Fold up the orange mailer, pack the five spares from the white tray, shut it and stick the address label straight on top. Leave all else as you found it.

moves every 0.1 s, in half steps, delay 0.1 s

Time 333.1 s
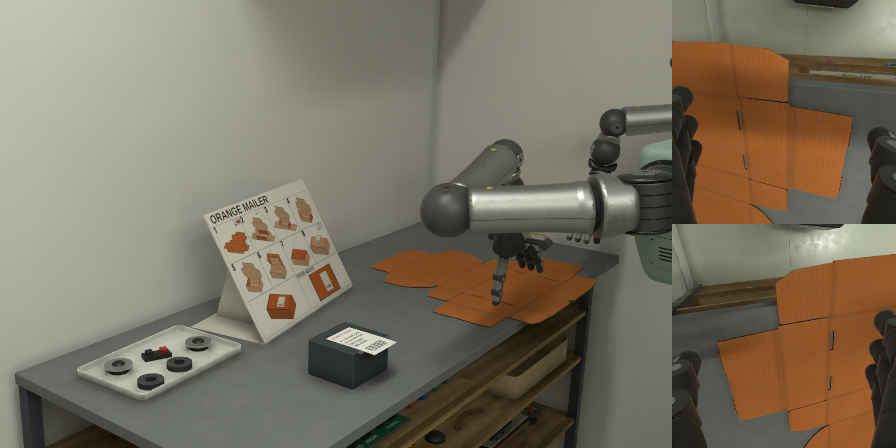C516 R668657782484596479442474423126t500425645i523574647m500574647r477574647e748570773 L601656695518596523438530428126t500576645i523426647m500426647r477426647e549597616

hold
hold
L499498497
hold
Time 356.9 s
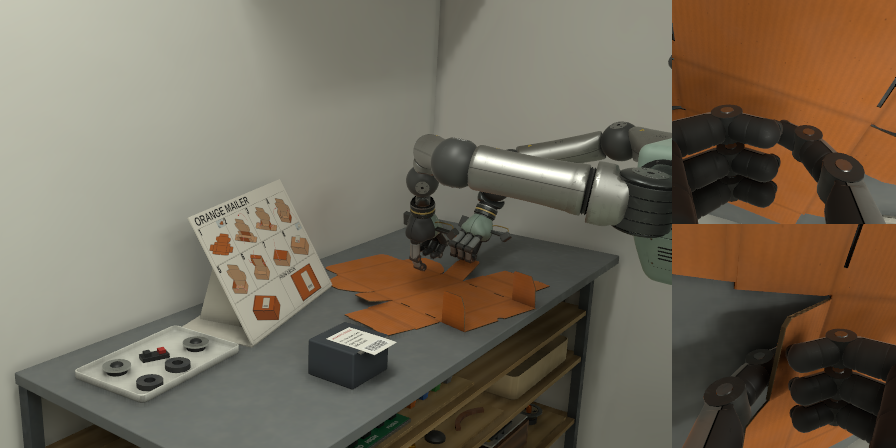C516 R585679780462588472450455426000t500500645i523512609m500511609r477511608e680589771 L554661738508596527434525430000t500500645i523489609m500489608r477489609e557580646

hold
hold
L501502496501502498500
R509494499503506497500 L501516484503508490500
R513490498506514496500 L499530470504516482500
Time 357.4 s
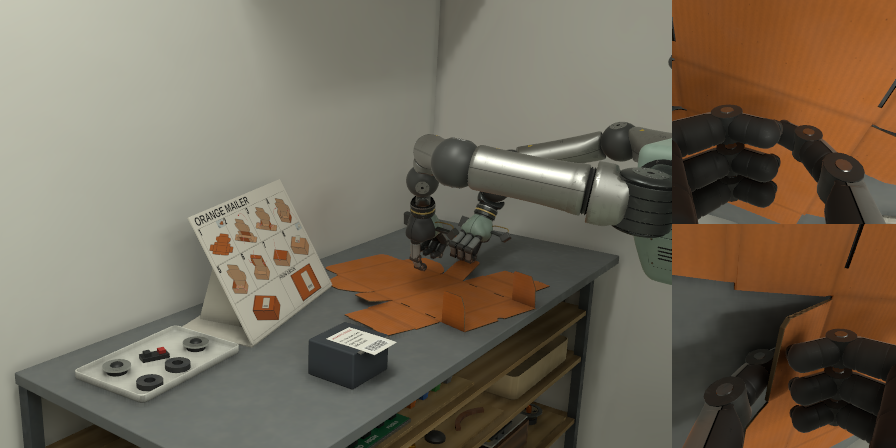C516 R585679780462588472450455426000t500500645i523512609m500511609r477511608e680589771 L554661738509596527433526430000t500500645i523489609m500489608r477489609e557580646

R518488497506518494500 L497542463504520476500
R520488496507520492500 L499548464504522474500
R518488497509520492500 L500550473504516482500
R520488498509520492500 L501550484501508490500
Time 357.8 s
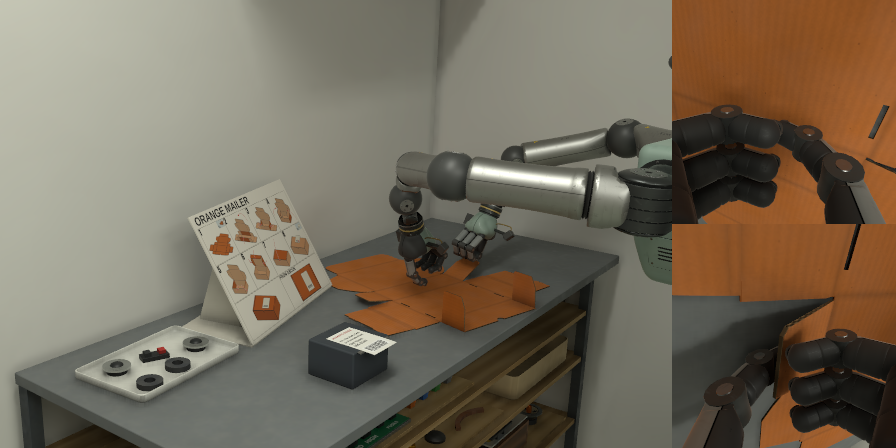C516 R589677780464591481439461431000t500500645i523512609m500511609r477511608e684587773 L554670732528592527429539441000t500500645i523489609m500489608r477489609e555587642

R518490497507516492500 L502544492501504496500
R514488496506514494500 L503536497
R499480491503508497500 L503524497
R485472487 L507520498
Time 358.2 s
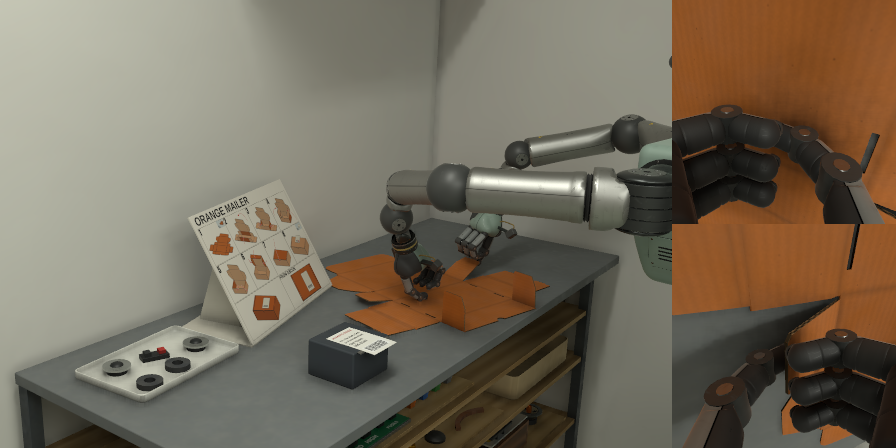C516 R592675780467594491429469437000t500500645i523512609m500511609r477511608e687584774 L554678730533590527429543444000t500494641i523489609m500489608r477489609e555592642

R475470479
R469470473497500501500 Lt500508505
R460472468497500503500e468486483 Lt500509505
R457480465497498503500t500500499 Lt500510506
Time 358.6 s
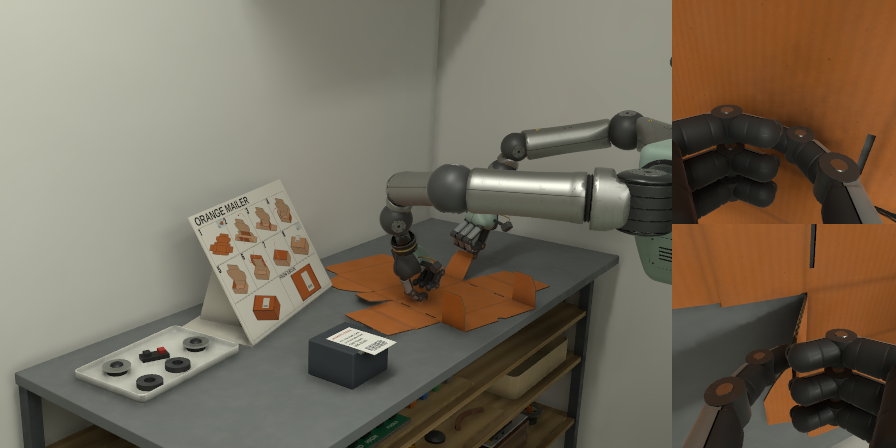C516 R587669776467594491428468438000t500500645i523512609m500511609r477511608e683582772 L553679729533591527429542444000t500492641i523489609m500489608r477489609e555592642

R452490461496498505500 Lt500511506
R452500461496500507500 Lt500512507
R453516462493498508500 Lt500513507
R457530465493498510500 Lt500515508
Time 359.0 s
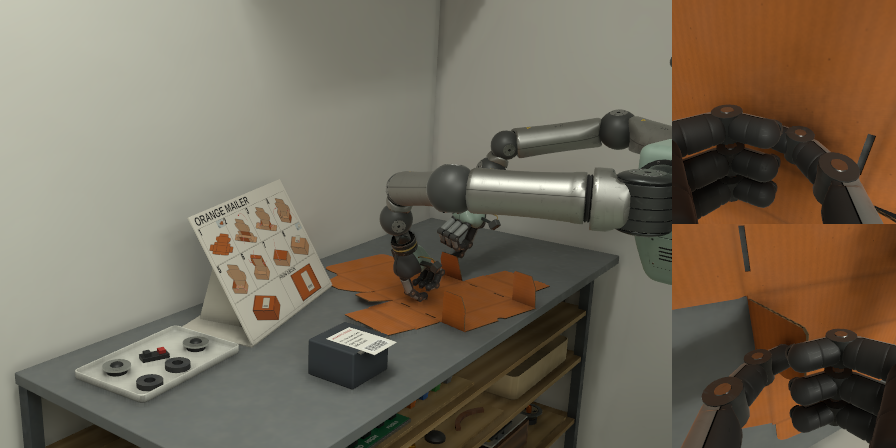C516 R576666767464592488430464439000t500499645i523512609m500511609r477511608e675582768 L553679729533591527429542444000t500492641i523489609m500489608r477489609e555592642

R463538471493498510500t500501500 Lt500516508
R475540481495498509500t500501500 Lt500517508
R487532489496500507500t500501500 Lt500518509
R496522494 Lt500519509
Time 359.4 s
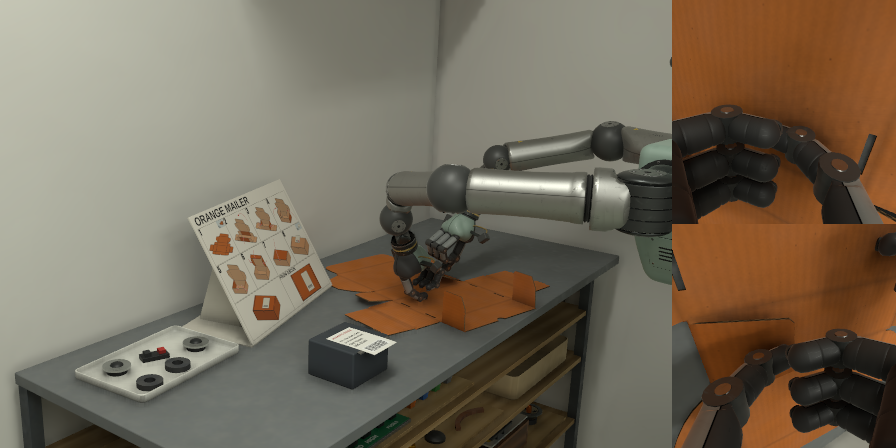C516 R568674761458589483433457439000t500500645i523512609m500511609r477511608e671589766 L554679729533590527429543444000t500493641i523489609m500489608r477489609e555592642

R498512499 Lt500520509
R499510497 Lt500521510
Lt500523510
R501506498t500499501 Lt500524510
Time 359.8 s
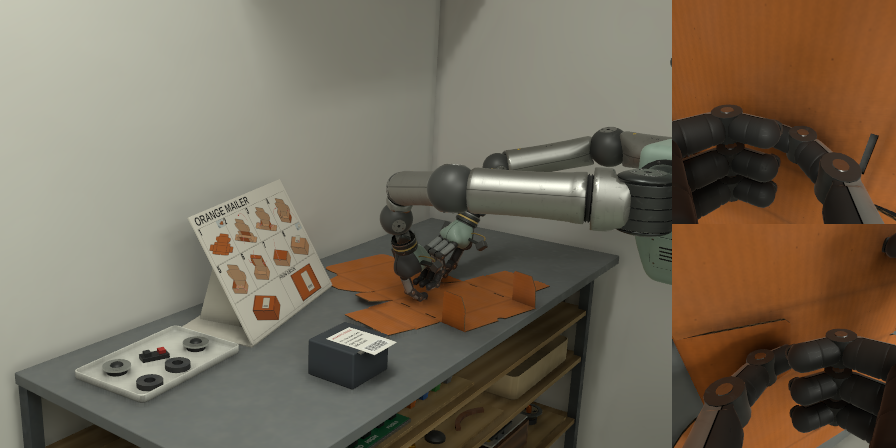C516 R567677760456588482434455440000t500502644i523512609m500511609r477511608e670592765 L554678730533590527429543445000t500495642i523489609m500489608r477489609e555592642

R501508498t500498502 Lt500525510
R499508497t500497502 Lt500526510
R499508497 Lt500526510
R499510497t500495503 Lt500527510
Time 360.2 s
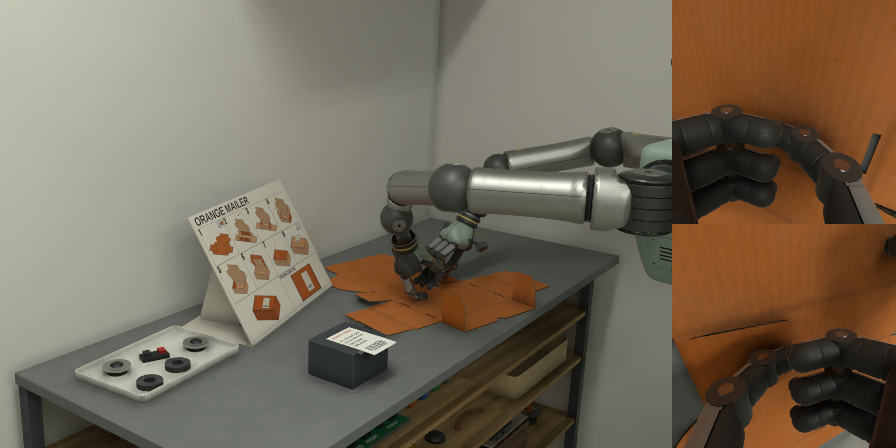C516 R567677760456588482434455440000t500503643i523512609m500511609r477511608e670592765 L554678730533590528429543445000t500496643i523489609m500489608r477489609e555592642

Rt500494503 Lt500527510
Rt500493504 Lt500528510
hold
Rt500492505 Lt500529511
R499506497t500491505 L503522497
R501488498501500498500t500490505 L498508493t500530510
R504466501503500497500t500490505 L490488491
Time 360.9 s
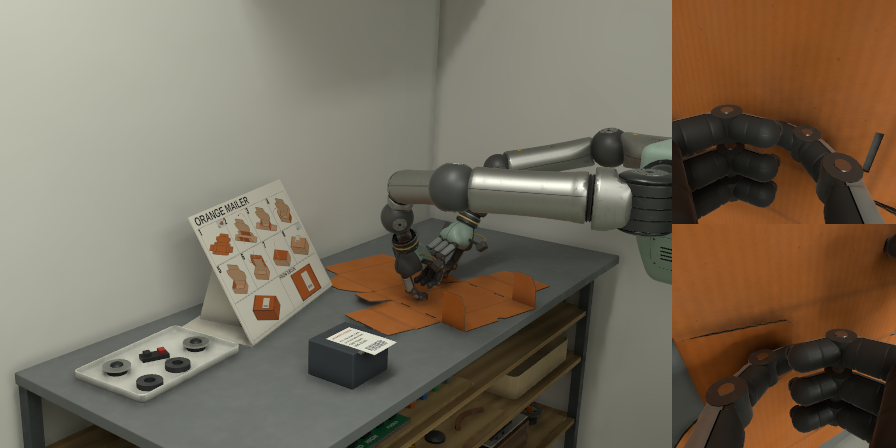C516 R567677760456588482434454440000t500503644i523512609m500511609r477511608e670592765 L554677730534590528429543445000t500499644i523489609m500489608r477489609e555592642

R508436502504500495500t500493503e501452503 L480460485495498503500t500529508
R514416496502500492500t500498501 L472438483497498503500t500524506
R531430470497500491500t500503498 L454438481500500506500t500506502
R545462445491500489500t500505497 L436454477501500509500t500486496
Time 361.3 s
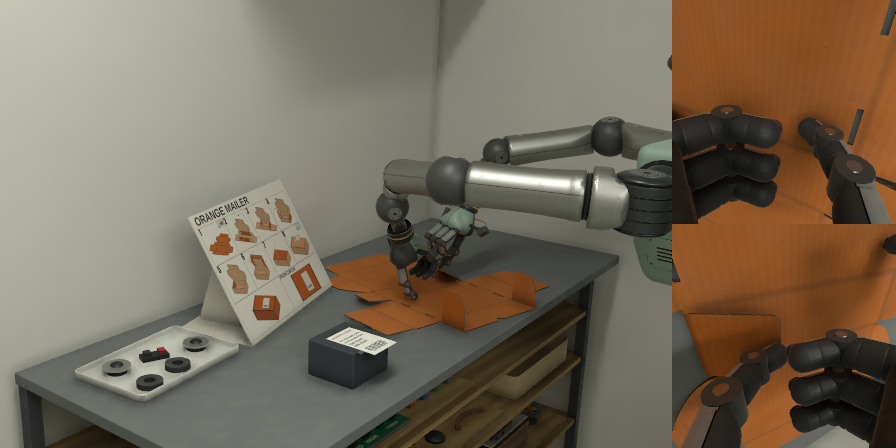C516 R568666761459590483432458439000t500494648i523512609m500511609r477511608e671583766 L550670728533591526429542444017t500524653i523489609m500489608r477489609e555587641

R546504437487500487500 L424478475503500509500t500480494
R536536440487500489500t500503499 L418494476506500508500t500481494
R520560458489500494500 L416500475504500508500t500487495e507492519
R509570480e492540498 L416500475503498509500t500491496e510496526
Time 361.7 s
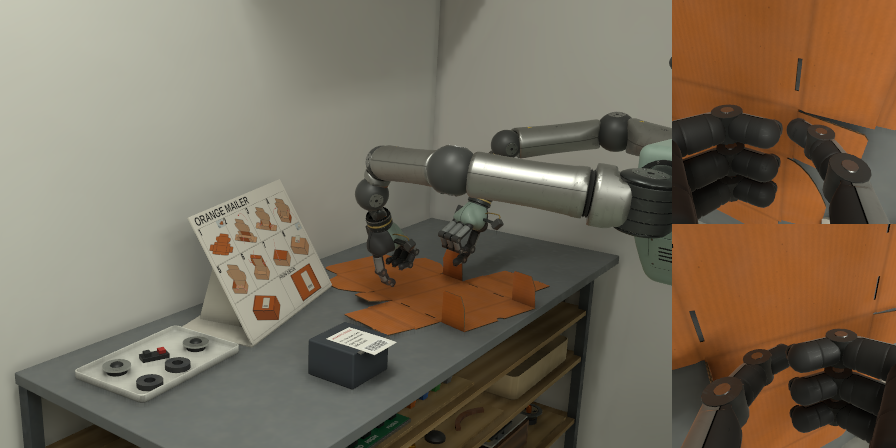C516 R577665748466591476429459443000t500499645i523512609m500511609r477511608e675583768 L533664723527592528426539445002t500509649i523489609m500489608r477489609e555583640

R504562493e489534494 L427510479503498511500
R501548496e490528493 L441526481503500509500
R503542499e492526493 L463536486502500507500
R502532501e494522494 L482532492
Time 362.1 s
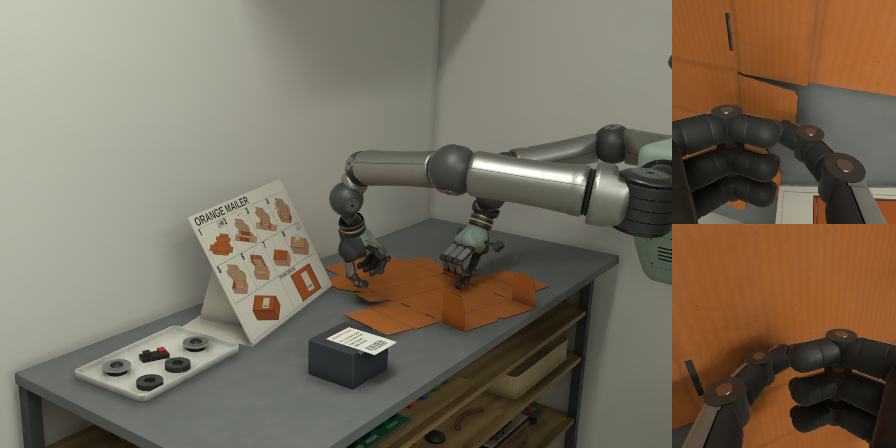C516 R578678745467591474429458444000t500500645i523512609m500511609r477511608e674591768 L516667719521593531424536446000t500501645i523489609m500489608r477489609e556584644

R503524499e494516494 L497518497501500504500
R503518499500500500500t500494503e490512497
Rt500493504
Rt500492505
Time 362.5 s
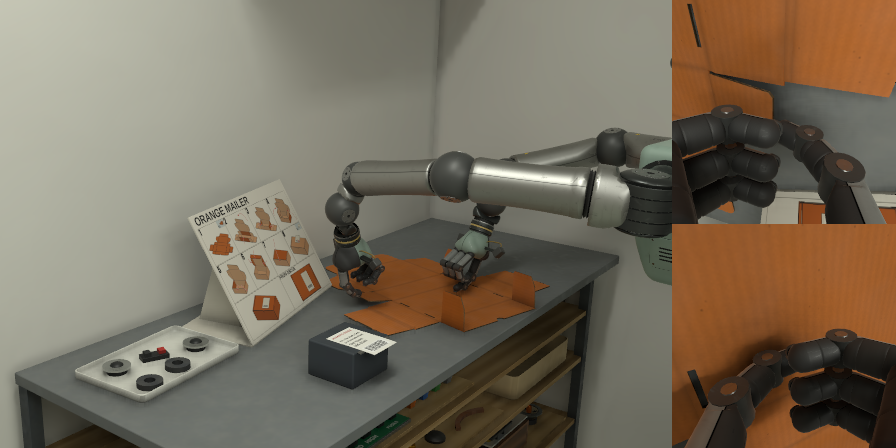C516 R578681746466591474429458444000t500507641i523512609m500511609r477511608e674592768 L514671718519593531423534446000t500501645i523489609m500489608r477489609e557587645

Rt500491505
Rt500490506
Rt500489506
Rt500488507 L503500499
Rt500487507
Rt500485507
Rt500484508
Rt500483508
Rt500482508 L502508501
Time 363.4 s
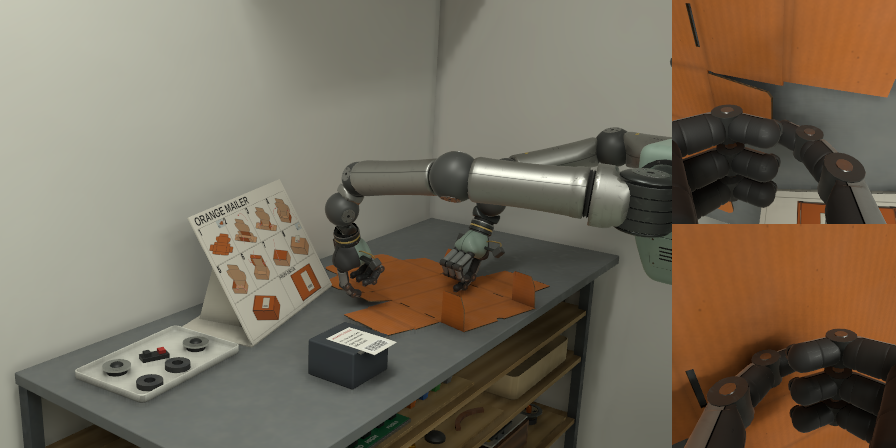C516 R578681745466590474429457444000t500506642i523512609m500511609r477511608e674592768 L514672718519593532423534446000t500501645i523489609m500489608r477489609e557587645

Rt500481509 L503522503
Rt500480509 L507528504
Rt500479509 L510524507
Rt500478509 L513514511
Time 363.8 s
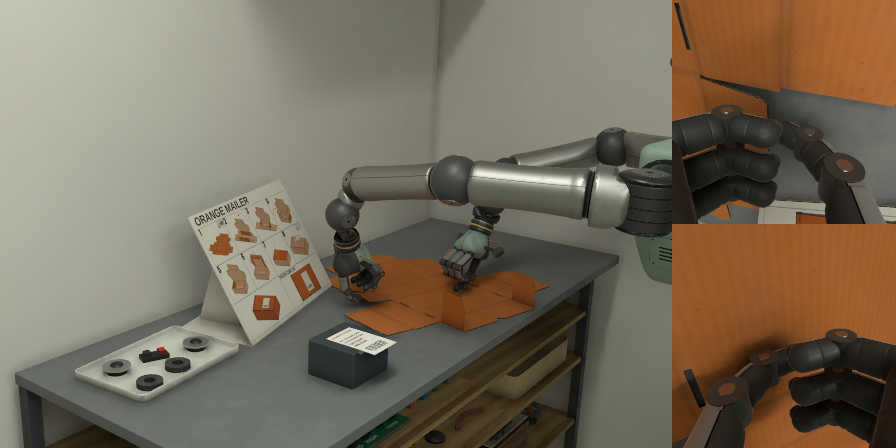C516 R578680745466590474429457444000t500505642i523512609m500511609r477511608e674592768 L514676719519593531423534446000t500501645i523489609m500489608r477489609e557589646

R503520499t500477510 L517506512
L517492512499500502500
Rt500476510 L516476509496500505500
Rt500476510 L515464511
